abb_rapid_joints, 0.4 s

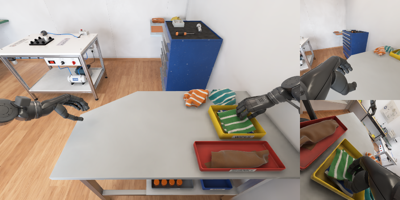R joints 79 49 -81 29 122 -88 -116, 534 -484 53, 13 -4 -99, 2 100 -4, 24, tips 15 27 125, 21 67 125, 4 67 125, -12 67 122, -27 69 110. L joints 105 83 -115 111 124 -23 4, 459 272 171, 4 -65 -76, -98 13 -17, 36, tips 15 -22 124, 21 -72 125, 4 -73 125, -13 -73 121, -28 -74 109. Torso joints 278. Base. Head 0 40. Camera 103 0 574, 73 0 -68, 0 -100 0
T_ROB_R: MoveAbsJ [78.6,48.9,-81.2,28.6,122.4,-87.9,-115.9], vmax, fine, tool0;
T_ROB_R: g_MoveTo 24.3;
T_ROB_R: Set_thumb [14.9,27.4,124.6];
T_ROB_R: Set_index [21.2,66.6,125.2];
T_ROB_R: Set_middle [4.4,67.0,125.4];
T_ROB_R: Set_ring [-12.3,67.0,121.8];
T_ROB_R: Set_little [-27.3,68.7,109.6];
T_ROB_L: MoveAbsJ [105.3,83.1,-115.5,111.4,123.8,-22.8,3.9], vmax, fine, tool0;
T_ROB_L: g_MoveTo 35.8;
T_ROB_L: Set_thumb [14.7,-21.6,124.4];
T_ROB_L: Set_index [21.1,-72.3,125.0];
T_ROB_L: Set_middle [3.6,-72.7,125.2];
T_ROB_L: Set_ring [-12.6,-73.0,121.4];
T_ROB_L: Set_little [-27.9,-74.4,108.7];
Set_torso [278.1];
Set_base [0.0,0.0,0.0];
Set_head [0.1,39.9];

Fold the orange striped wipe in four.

T_ROB_R: MoveAbsJ [81.9,52.2,-81.3,36.3,120.2,-88.6,-108.6], vmax, fine, tool0;
T_ROB_R: g_MoveTo 24.0;
T_ROB_R: Set_thumb [14.9,27.6,124.6];
T_ROB_R: Set_index [21.0,66.8,125.2];
T_ROB_R: Set_middle [4.4,66.8,125.4];
T_ROB_R: Set_ring [-12.3,67.1,121.8];
T_ROB_R: Set_little [-27.5,68.4,109.4];
T_ROB_L: g_MoveTo 35.6;
T_ROB_L: Set_thumb [14.9,-21.8,124.3];
T_ROB_L: Set_index [21.1,-71.8,124.9];
T_ROB_L: Set_middle [3.7,-72.2,125.2];
T_ROB_L: Set_ring [-12.6,-72.6,121.4];
T_ROB_L: Set_little [-27.9,-74.1,108.7];
Set_base [-0.1,0.0,0.0];
